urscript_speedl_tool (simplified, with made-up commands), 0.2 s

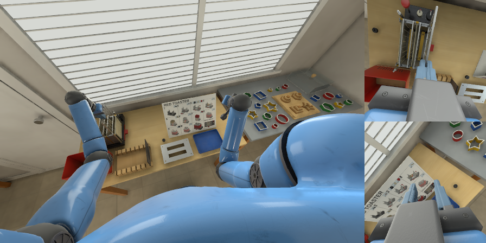R 274 544 505, 11 73 68, 92 19 -35, 40. L -506 622 459, -6 97 25, 96 -1 27, 3. Base. Camera 914, 0 83 56, 100 0 0

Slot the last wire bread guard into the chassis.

right: speedl(in_tool([0.000, 0.000, 0.000, 0.00, 0.00, 0.00]), a=5)
right: rq_move(146)
left: speedl(in_tool([-0.016, -0.002, 0.016, 0.01, 0.14, 0.00]), a=5)
left: rq_move(254)
set_base([0.000, 0.000, 0.00])
